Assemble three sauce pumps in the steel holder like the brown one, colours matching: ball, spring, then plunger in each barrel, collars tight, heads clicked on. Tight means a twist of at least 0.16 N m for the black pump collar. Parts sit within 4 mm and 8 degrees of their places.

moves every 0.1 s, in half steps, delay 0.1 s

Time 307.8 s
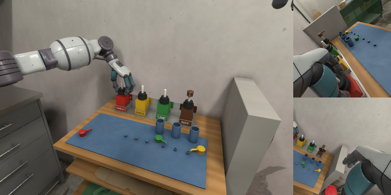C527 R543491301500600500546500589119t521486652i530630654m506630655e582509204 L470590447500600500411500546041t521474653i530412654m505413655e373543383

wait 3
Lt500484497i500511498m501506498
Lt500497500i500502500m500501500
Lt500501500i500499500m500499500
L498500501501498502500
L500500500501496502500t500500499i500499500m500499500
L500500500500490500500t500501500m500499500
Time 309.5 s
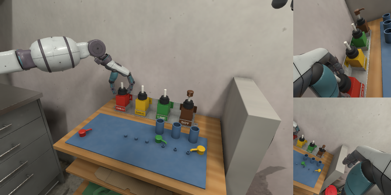C527 R543491301500600500546500589119t521486652i530630654m506630655e582509204 L470590448498600500407498463057t521481653i530404655m505404655e349541381

L500498500502426499500
L501500502503424501500
L503500501503418501500
L503500501503414501500
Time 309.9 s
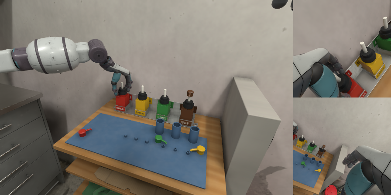C527 R543491301500600500546500589119t521486652i530630654m506630655e582509204 L470590448499600499439499421057t521481653i530404655m505404655e348540381

L503500501503408501500
L503500501501404502500e583498510
L503502501501404502500
L504500502502404503500
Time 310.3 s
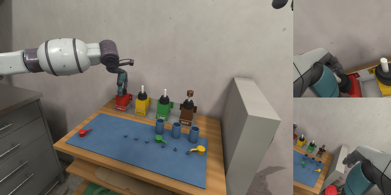C527 R543491301500600500546500589119t521486652i530630654m506630655e583509204 L470590448501600500500500400057t521481653i530404655m505404655e360540383

L501500502500404504500e612502500
L501500502500402504500
L500502500500402504500e616488490
L502502499499416503500e602468491
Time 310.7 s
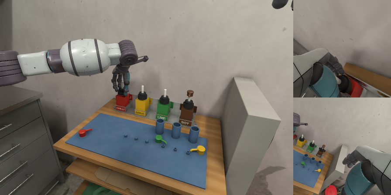C527 R543491301500600500546500589119t521486652i530630654m506630655e583508204 L470590449501600500564500423057t521481653i530404655m505404655e381541382

L500496500500450504500
L500496500
hold
L498500501500500500500
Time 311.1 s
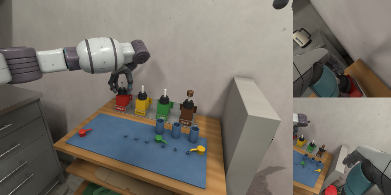C527 R544491301500600500546500589119t521486652i530630654m506630655e583509204 L470590449499600500589501454057t521481653i530404655m505404655e394538381

L500500500
hold
hold
Lt500498500i500501500m500501500
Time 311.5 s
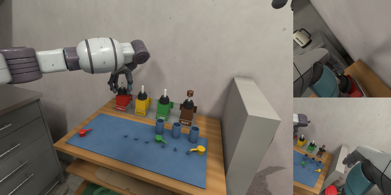C527 R543491301500600500546500589119t521486652i530630654m506630655e582509204 L470590449499600500589501454057t521481653i530404655m505404655e394538381

Lt500495500i500504500m500505500
Lt500494500i500505500m500506500
Li500505500m500506500
Lt500501500i500505500m500506500
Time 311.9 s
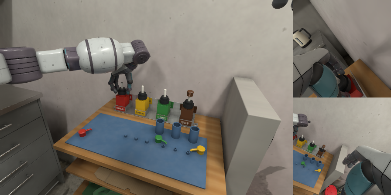C527 R543491301500600500546500589119t521486652i530630654m506630655e582509204 L470590449499600500589501454048t521476653i530408655m505409655e394538381

Li500505500m500506500
Li500505500m500506500
Lt501493499i500503499m500502499
Lt501482497i500507498m501503498
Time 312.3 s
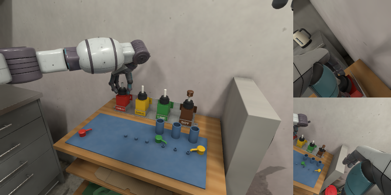C527 R543491301500600500546500589119t521486652i530630654m506630655e583509204 L470590449499600500589501454045t521479653i530413655m505414655e394538381

Lt502472494i499513496m501506497
L500498500500502500500t502473494i499515496m501508497
L500498500500528500500i499516496m500510497e467472508
L500498500500564500500e425460515
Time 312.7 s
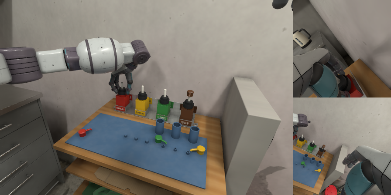C527 R543491301500600500546500589119t521486652i530630654m506630655e582509204 L470590449499600500588501452042t521475653i530413654m506413654e394538381

L499498498500588500500
L498500497499596498500t502474494
L499498498499598498500
L499498498499596498500
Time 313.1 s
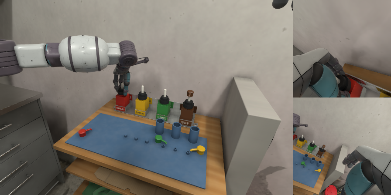C527 R543491301500600501546500589119t521486652i530630654m506630655e583509204 L471590448498600500543501410041t521475653i530413654m505414654e377532384

L499498498499596498500
L499498498498596497500e405504490
L499498498500594496500
L499498498500592496500e435504490
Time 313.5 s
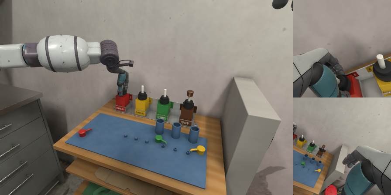C527 R543491301500600501546500589119t521486652i530630654m506630655e583509204 L471590448498600500476499403041t521475653i530413654m505414654e357533383

L497500499498586497500
L498496501498578497500
L500498500498572497500
L498498501499570498500e499512498
